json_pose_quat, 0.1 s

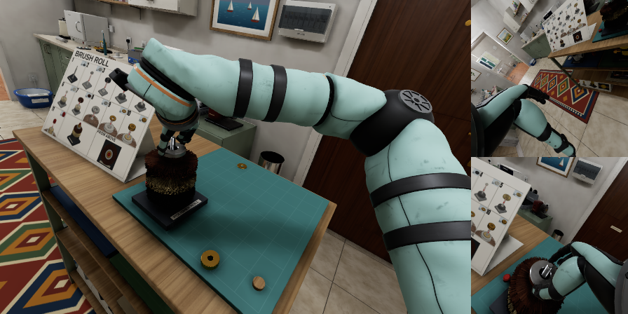R 625 -178 1026, 33 18 -93, 50 -87 0, 30, tips 14 11 104, 13 70 105, 5 38 53. L 343 319 1100, 0 0 -100, -100 0 0, 81, tips 13 10 103, 18 -89 104, 3 -90 105. Base. Head -33 14. Camera 242 -50 1240, 70 -53 -48, -52 -84 17
{"right": {"position": [0.625, -0.178, 1.026], "rotation": [0.047, -0.948, -0.254, -0.184], "gripper": 0.030, "thumb": [0.014, 0.011, 0.104], "index": [0.013, 0.070, 0.105], "middle": [0.005, 0.038, 0.053]}, "left": {"position": [0.343, 0.319, 1.100], "rotation": [0.000, -0.707, 0.707, -0.001], "gripper": 0.081, "thumb": [0.013, 0.010, 0.103], "index": [0.018, -0.089, 0.104], "middle": [0.003, -0.090, 0.105]}, "base": [0.000, 0.000, 0.000], "head": [-0.579, 0.239]}

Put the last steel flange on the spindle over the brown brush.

{"right": {"position": [0.625, -0.177, 1.022], "rotation": [0.048, -0.948, -0.253, -0.184], "gripper": 0.016, "thumb": [0.016, 0.031, 0.101], "index": [0.015, 0.050, 0.102]}}
